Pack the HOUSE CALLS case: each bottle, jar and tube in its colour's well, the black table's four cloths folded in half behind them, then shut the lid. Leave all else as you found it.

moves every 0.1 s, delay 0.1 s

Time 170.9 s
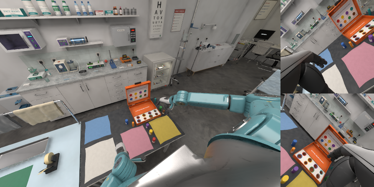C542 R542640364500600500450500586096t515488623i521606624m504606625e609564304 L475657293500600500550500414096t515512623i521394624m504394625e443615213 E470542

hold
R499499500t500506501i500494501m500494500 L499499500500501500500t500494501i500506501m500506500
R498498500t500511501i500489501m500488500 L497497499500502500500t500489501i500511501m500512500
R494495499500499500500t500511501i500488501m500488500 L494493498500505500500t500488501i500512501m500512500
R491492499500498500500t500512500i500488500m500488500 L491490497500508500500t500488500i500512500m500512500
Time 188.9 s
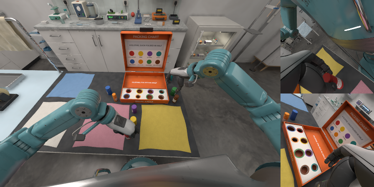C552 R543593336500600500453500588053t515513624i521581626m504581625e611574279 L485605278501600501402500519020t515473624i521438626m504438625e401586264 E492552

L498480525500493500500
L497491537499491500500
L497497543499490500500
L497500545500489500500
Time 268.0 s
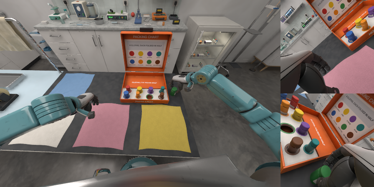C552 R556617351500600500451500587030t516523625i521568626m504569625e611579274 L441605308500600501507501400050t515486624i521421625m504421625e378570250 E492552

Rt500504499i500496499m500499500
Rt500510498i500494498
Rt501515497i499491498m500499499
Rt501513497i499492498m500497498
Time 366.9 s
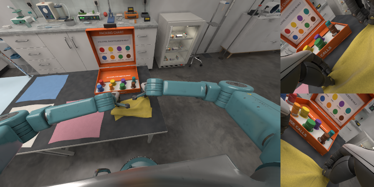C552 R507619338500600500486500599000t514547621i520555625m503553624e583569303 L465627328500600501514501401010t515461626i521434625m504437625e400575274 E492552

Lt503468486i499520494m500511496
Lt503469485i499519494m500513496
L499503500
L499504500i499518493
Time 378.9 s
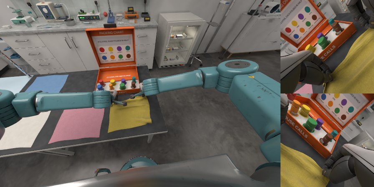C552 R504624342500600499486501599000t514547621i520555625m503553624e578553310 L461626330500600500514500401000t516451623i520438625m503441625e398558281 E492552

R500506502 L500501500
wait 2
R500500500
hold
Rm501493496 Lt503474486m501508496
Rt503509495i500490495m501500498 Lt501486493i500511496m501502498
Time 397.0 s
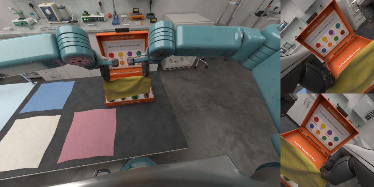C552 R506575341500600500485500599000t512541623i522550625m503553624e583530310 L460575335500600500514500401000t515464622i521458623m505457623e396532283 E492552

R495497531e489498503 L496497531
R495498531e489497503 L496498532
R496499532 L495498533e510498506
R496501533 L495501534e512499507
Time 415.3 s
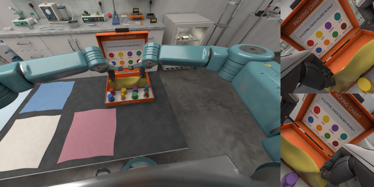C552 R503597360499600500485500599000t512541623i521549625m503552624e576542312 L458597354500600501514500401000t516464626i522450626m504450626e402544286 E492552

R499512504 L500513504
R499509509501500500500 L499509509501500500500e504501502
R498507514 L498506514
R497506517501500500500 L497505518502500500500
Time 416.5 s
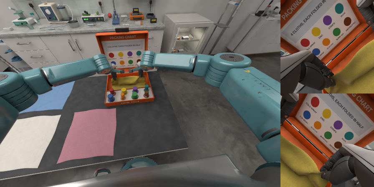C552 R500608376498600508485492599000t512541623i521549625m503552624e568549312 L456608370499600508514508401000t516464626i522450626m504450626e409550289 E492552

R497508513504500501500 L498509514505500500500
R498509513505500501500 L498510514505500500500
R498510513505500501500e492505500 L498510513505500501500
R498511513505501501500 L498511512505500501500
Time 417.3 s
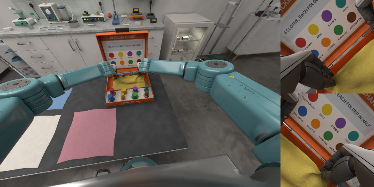C552 R499616387496598520486479597000t512541623i521549625m503552624e561555312 L454616381497598521514521403000t515464626i522451625m504450626e416556291 E492552

R499509507503500501500 L498510507503500501500
R499507504502500501500 L499507504
R499504503 L500505502501500500500
R500502502501500500500 L500501502501500500500
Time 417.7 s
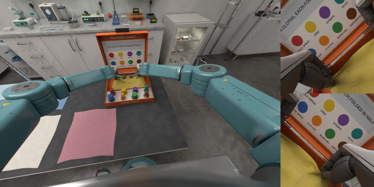C552 R498620391496597525486475596000t512541623i521549625m503552624e558558311 L454620385496597525513526404000t515464626i522451625m504450626e419559291 E492552

L499501501
hold
R500500500
hold
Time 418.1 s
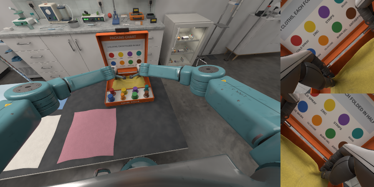C552 R498621391496597526486474596000t512541623i521549625m503552624e558559311 L454621385496597526513526404000t514464626i522451625m504451625e419559291 E492552

hold
hold
hold
R500499500 L500498500
R500497500 L500497500
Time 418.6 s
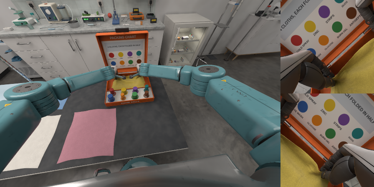C552 R498621391496597526486474596000t512541623i521549625m503552624e558559311 L454621385496596526513526404000t514464626i522451625m504451625e419559291 E492552

R500494500 L500494500
R501492499 L500492499
R501489499500501500500 L500488499
R500486499 L500486499
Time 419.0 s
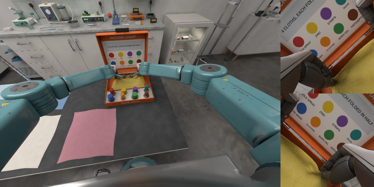C552 R498619391496597526486474596000t512541623i521549625m503552624e559557311 L454619385496596526514526405000t514464626i522451625m504451625e418558291 E492552

R500485499 L500485499
R501485499499500499500 L500485498499500499500
R500484498 L500484498
R500482499499500499500 L500483499498500500500
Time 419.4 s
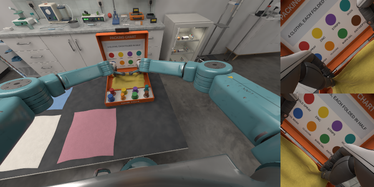C552 R498613390496597525487474596000t512541623i521549625m503552624e561554312 L454612384496597526514526404000t514464626i522451625m504451625e416555291 E492552

R500483498498500500500e503487503 L501483499498500500500
R501486498497500500500 L501485498498500500500e497488502
R500492496496500500500 L500492496496500499500e498490501
R500497495495500499500 L500497494495500499500
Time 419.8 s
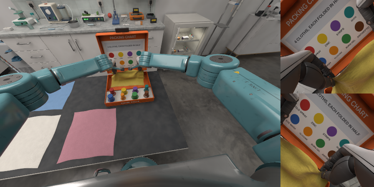C552 R498606389497597523486477596000t512541623i521549625m503552624e562550313 L454605383497597523514524404000t514464626i522451625m504451625e414551291 E492552

R501501492494500499500 L501501492494500499500
R502503490494500499500 L502503490494500499500
R502504489495500499500 L502504489495500500500
R501505488496500499500 L502505488496500500500
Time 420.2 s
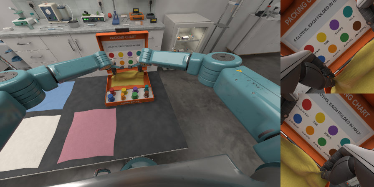C552 R499606386498599515486485598000t512541623i521549625m503552624e563548313 L454606380498599515514516402000t514463626i522451625m504451625e414549291 E492552

R501506488496500500500 L501506488496500499500
R502505490497500500500 L501505490496500499500
R502503494498500500500 L501503494
R501502496498500499500 L501502496
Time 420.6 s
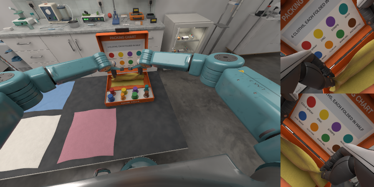C552 R500608381498599510486490599000t512541623i521549625m503552624e565549313 L455608375499600510514510402000t514463626i522451625m504451625e412550291 E492552

hold
hold
hold
hold
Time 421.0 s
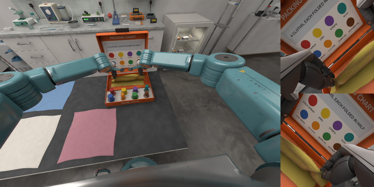C552 R500608380499600508486492599000t512541623i521549625m503552624e565549313 L455608374499600509514509401000t513463626i522451625m504451625e411550290 E492552

L500500501
R499500502501500501500 L500501502
R499499504502500501500 L499499505501500500500
R499499506 L500499505502500500500
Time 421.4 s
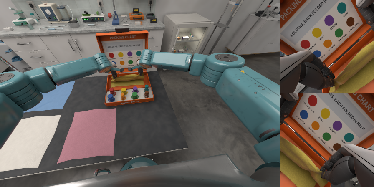C552 R500608380499600509486491599000t512541623i521549625m503552624e565549313 L455608374499600509514509401000t512463625i522452625m504450626e412550291 E492552

R499498508503500500500 L499498507502500501500
R499497509504500501500 L499498509503500501500i496521489
R499496509504500501500 L499496510503500501500
R499495509503501501500 L499496509503500500500
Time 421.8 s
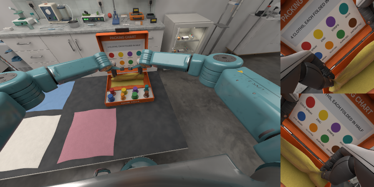C552 R499607383498599513486487598000t512541623i521549625m503552624e564549313 L455607377498599512514512402000t511462625i522452625m504450626e413550291 E492552

R498495510503500500500 L499495510504500500500
R498495511504500500500 L498495510504500501500
R499494509504500501500 L499494509504500501500
R500493507504500501500 L499492507504500500500
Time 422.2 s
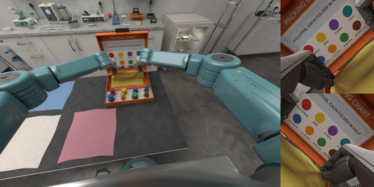C552 R499605388498598518486482597000t512541623i521549625m503552624e562549313 L454606381497599517514517402000t511462625i522452625m503450626e415550292 E492552

R500491504 L499492504
R500491501 L499491501e498492501
R500492499e502492501 L500491499
R500493499 L500492499
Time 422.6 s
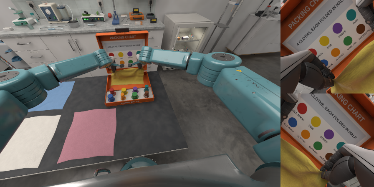C552 R498602390497598521486479597000t512541623i521549625m503552624e562548313 L454602383497598520514521403000t511462625i522452625m503450626e415549292 E492552

R500494499 L500495499
R500497499 L500496499
hold
hold
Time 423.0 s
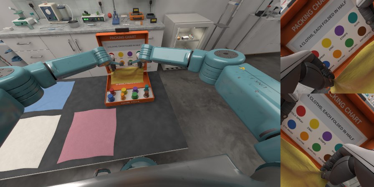C552 R498599389497598521486479597000t512541623i521549625m503552624e563546313 L454600383497598520514521403000t511462625i522452625m503450626e414547292 E492552

hold
hold
hold
hold
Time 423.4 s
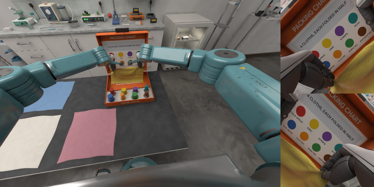C552 R498599389497598521486479597000t512541623i521549625m503552624e563546313 L454599383497598520514521403000t511462625i522452625m503450626e414547292 E492552

hold
hold
hold
hold
R500497499 L500498499
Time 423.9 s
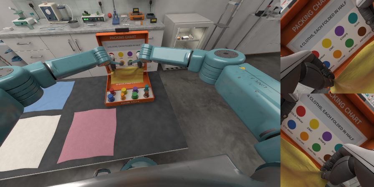C552 R498599389497598521486479597000t512541623i521549625m503552624e563546313 L454599383497598520514521403000t511462625i522452625m503450626e414547292 E492552

R501495498499500500500 L500495498499500500500
R501490496498500500500 L501490496498500500500
R501485494497500499500 L501486494497500500500
R501480491496500499500 L501481491496500500500
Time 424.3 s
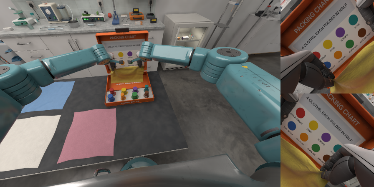C552 R499596388497598519486481597000t512541623i521549625m503552624e564545313 L454597382497598519514519403000t511462625i522452625m503450626e413545292 E492552

R502479488495500499500 L502478488495500499500
R503479486494500499500 L502478486495500499500
R502480484494500499500 L502480484495500500500
R502480482495500499500 L503481483495500500500
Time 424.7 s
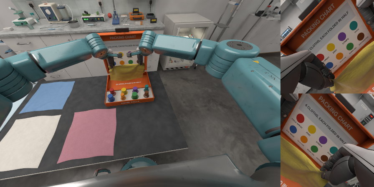C552 R499588382498599512486488598000t512541623i521549625m503552624e566540314 L455588376498599512514512402000t511462625i522452625m503450626e411541291 E492552

R503482481496500499500e509486499 L503482481495500499500
R503483479496500500500e509486499 L503483479495500499500
R503484477495500499500 L503484477496500500500
R503486476495500499500 L503486476496500500500e491488495
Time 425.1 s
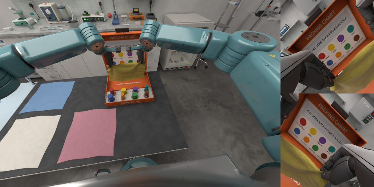C552 R501580374499600506486494599000t512541623i521549625m503552624e570534313 L456580368499600506514506401000t511462625i522452625m503450626e407536290 E492552

R504489476496500499500 L503490476495500499500e491490495
R504494475497500500500 L503494475e491493495
R503498475497500500500 L504497474497500500500
R504500473 L504499473
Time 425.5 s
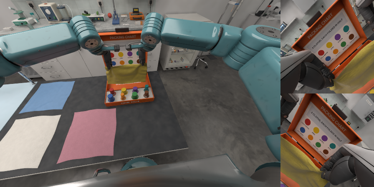C552 R502576363500600501486499599000t512541623i521549625m503552624e574531312 L458576357500600501514501401000t511462625i522452625m503450626e403532287 E492552

R504501471 L504501471
R504502471 L504503471
R504503473e510497497 L504503473
R503505476 L504505476
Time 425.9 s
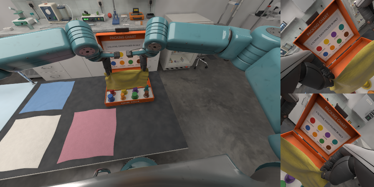C552 R504577351500600500486500599000t512541623i521549625m503552624e579531311 L460577345500600500514500401000t511462625i522452625m503450626e399532285 E492552

R503507480 L503508479
R502517483 L502517483
R502525487 L502524487e496509498
R501522494 L501522494
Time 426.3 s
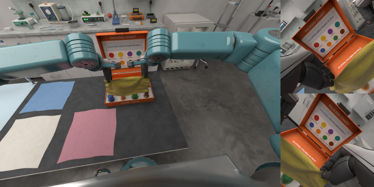C552 R505582343500600500486500599000t512541623i521549625m503552624e582532310 L461582336499600500514500401000t511462625i522452625m503450626e396534283 E492552

R500513503 L499513503
R498506516 L498506516
R496504526 L496503527
R495503530 L496503531
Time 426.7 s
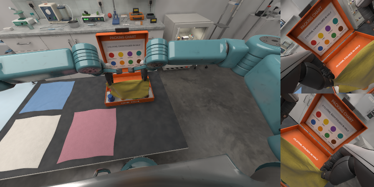C552 R505587346500600500486500599000t512541623i522549625m503552624e582536311 L460587340499600500514500401000t511462625i522452625m503450626e397537284 E492552

R496504529 L496504530
R496506527e489501503 L496506527
R496508526e488501503 L496508526
R497510526 L496511525
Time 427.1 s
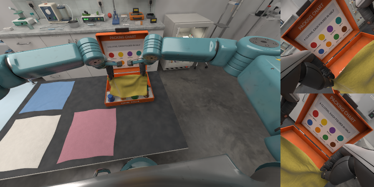C552 R503589358500600499486501599000t512541623i521549625m503552624e577537312 L458589352499600499514499401000t511462625i522452625m503450626e401538286 E492552

R497512524 L496512524e510504505
R497514523 L497513523e511504506
R497515523 L497515523
R497519519 L497519519
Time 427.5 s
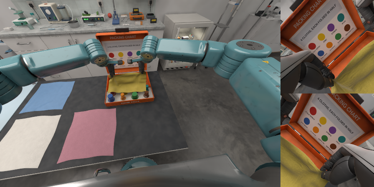C552 R501595368500600499486501599000t512541623i521549625m503552624e572539313 L457595362499600499514499401000t511462625i522452625m503450626e405540289 E492552

R498519515 L498520515
R499519509 L499518509
R500516506 L499516505
R499512502 L499512502
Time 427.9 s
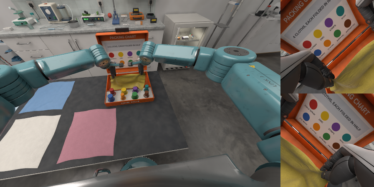C552 R501602374500600499486501599000t512541623i521549625m503552624e568544313 L456603368500600499514499401000t511462625i522452625m503450626e410545290 E492552

R499507501 L500508501
R500504500
L500501500
hold
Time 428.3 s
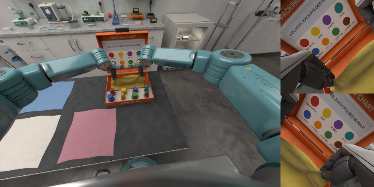C552 R500605374500600500486500599000t512541623i521549625m503552624e567546313 L456605368500600500514500401000t511462625i522452625m503450626e410547290 E492552

hold
hold
hold
hold
